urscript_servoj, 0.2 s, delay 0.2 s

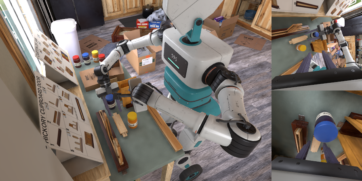R joints 56 41 -63 95 -90 74 -51, 463 -89 858, -5 53 -85, -100 -9 0, 56. L joints 109 53 -96 111 -45 61 -138, 394 54 1095, -10 -70 -71, -10 -70 71, 48. Torso joints 363. Base. Camera 594 627 1705, -26 -68 -69, -92 39 -4
servoj([0.9832, 0.7228, -1.1025, 1.6661, -1.5671, 1.2900, -0.8837]) # right
rq_move(144) # right
servoj([1.9042, 0.9224, -1.6829, 1.9298, -0.7798, 1.0626, -2.4038]) # left
rq_move(160) # left
set_torso([0.363])
set_base([0.000, 0.000, 0.0000])

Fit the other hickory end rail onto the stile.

servoj([0.9332, 0.6884, -1.1324, 1.6196, -1.6106, 1.2325, -0.9244]) # right
set_base([0.000, 0.000, 0.0001])
